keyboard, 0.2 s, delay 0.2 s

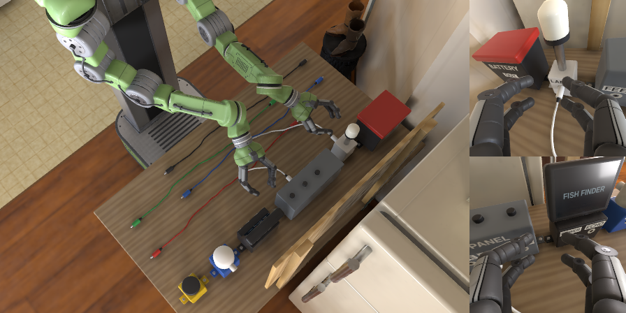R 67 1365 458, 38 56 -73, -89 1 -46, 40, tips 18 -28 147, 18 28 146, -18 28 147, -18 -28 146. L 294 1358 675, 82 50 -29, -47 28 -84, 40, tips 18 28 147, 18 -29 147, -18 -28 146, -18 28 147. Base. Camera 1469, -1 92 38, 100 2 0

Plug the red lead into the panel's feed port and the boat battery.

R> a34 s29 e7 L> a3 r2 w4 k2 q8
